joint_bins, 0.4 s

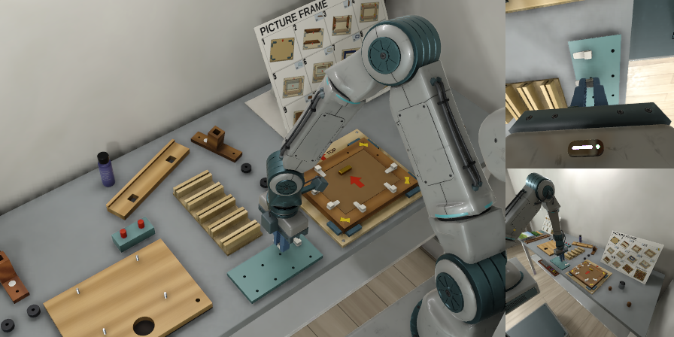R joints 11 42 27 125 -49 24 -33, 457 81 47, 1 0 -100, -100 1 -1, 11. Torso joints 516. Base. Camera -223 643 1224, 55 -40 -73, -58 -81 0

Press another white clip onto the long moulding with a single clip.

142 118 120 122 162 132 161 1 128 128 128 128
